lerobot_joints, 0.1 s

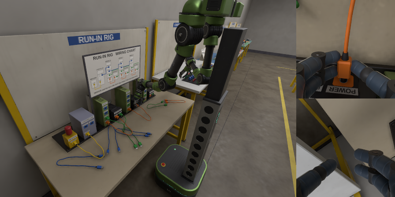R joints 42 -16 125 -20 -86 -100, 346 -448 244, 41 8 -91, 41 87 26, 23, tips 0 -21 146, 12 20 147, -12 19 146. L joints -20 14 61 -36 -84 -63, 529 124 55, 9 -7 -99, 3 100 -7, 13, tips 0 14 145, 12 -16 146, -12 -16 146. Torso joints 817. Base. Camera -258 1066 843, 50 -71 -50, -80 -60 5
{"right_j1.pos": 42.2, "right_j2.pos": -15.6, "right_j3.pos": 124.8, "right_j4.pos": -19.6, "right_j5.pos": -85.9, "right_j6.pos": -100.2, "right_grip.pos": 18, "right_thumb_x.pos": 0.0, "right_thumb_y.pos": -20.6, "right_thumb_z.pos": 145.7, "right_index_x.pos": 11.5, "right_index_y.pos": 19.8, "right_index_z.pos": 147.0, "right_middle_x.pos": -11.5, "right_middle_y.pos": 18.9, "right_middle_z.pos": 146.5, "left_j1.pos": -19.6, "left_j2.pos": 14.3, "left_j3.pos": 61.0, "left_j4.pos": -36.0, "left_j5.pos": -84.4, "left_j6.pos": -63.4, "left_grip.pos": 10, "left_thumb_x.pos": 0.0, "left_thumb_y.pos": 13.9, "left_thumb_z.pos": 144.6, "left_index_x.pos": 11.5, "left_index_y.pos": -15.6, "left_index_z.pos": 146.3, "left_middle_x.pos": -11.5, "left_middle_y.pos": -15.9, "left_middle_z.pos": 146.2, "t1.pos": 817.4, "forward.pos": 0.0, "left.pos": 0.0, "turn_left.pos": 0.0}

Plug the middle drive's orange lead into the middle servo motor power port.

{"right_j1.pos": 42.1, "right_j2.pos": -15.5, "right_j3.pos": 124.8, "right_j4.pos": -19.6, "right_j5.pos": -85.9, "right_j6.pos": -100.2, "right_grip.pos": 18, "right_thumb_x.pos": 0.0, "right_thumb_y.pos": -21.3, "right_thumb_z.pos": 146.0, "right_index_x.pos": 11.5, "right_index_y.pos": 19.7, "right_index_z.pos": 147.1, "right_middle_x.pos": -11.5, "right_middle_y.pos": 19.5, "right_middle_z.pos": 146.3, "left_j1.pos": -19.4, "left_j2.pos": 15.5, "left_j3.pos": 59.3, "left_j4.pos": -36.1, "left_j5.pos": -83.8, "left_j6.pos": -63.2, "left_grip.pos": 0, "left_thumb_x.pos": 0.0, "left_thumb_y.pos": 3.6, "left_thumb_z.pos": 140.5, "left_index_x.pos": 11.5, "left_index_y.pos": -5.0, "left_index_z.pos": 142.4, "left_middle_x.pos": -11.5, "left_middle_y.pos": -7.3, "left_middle_z.pos": 143.1, "t1.pos": 817.4, "forward.pos": 0.0, "left.pos": 0.0, "turn_left.pos": 0.0}
